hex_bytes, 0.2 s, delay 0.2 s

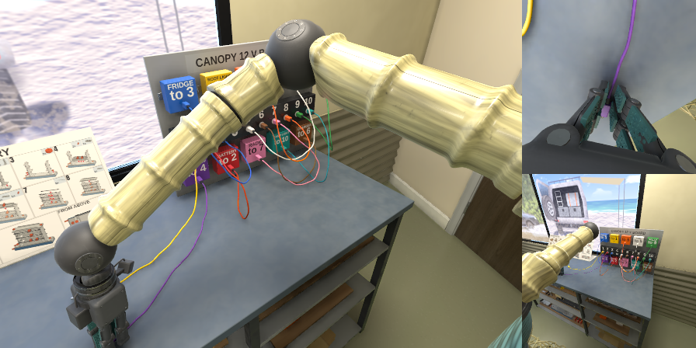R -313 567 278, -9 99 -13, 86 1 -51, 14. Camera 1439, -1 55 84, 100 3 0

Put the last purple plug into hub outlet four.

7F38086AD81F7FD916FF6
